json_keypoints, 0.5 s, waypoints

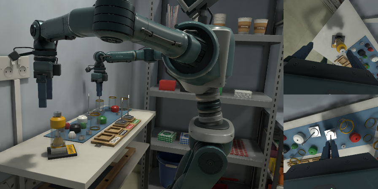R 572 -178 130, -1 0 -100, 1 -100 0, 5. L 468 386 212, 0 0 -100, 51 -86 0, 110. Base. Camera -21 978 369, 28 -94 -18, -96 -29 5
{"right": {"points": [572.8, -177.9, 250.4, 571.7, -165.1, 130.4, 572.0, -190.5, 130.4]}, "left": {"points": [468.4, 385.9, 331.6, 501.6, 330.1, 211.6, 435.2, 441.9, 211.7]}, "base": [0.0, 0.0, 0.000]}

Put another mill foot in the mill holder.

{"right": {"points": [531.4, -128.0, 303.4, 530.3, -117.6, 183.4, 530.6, -138.1, 183.4]}, "left": {"points": [468.0, 386.1, 331.8, 501.2, 330.3, 211.8, 434.9, 442.1, 211.8]}, "base": [-0.1, 0.0, 0.000]}
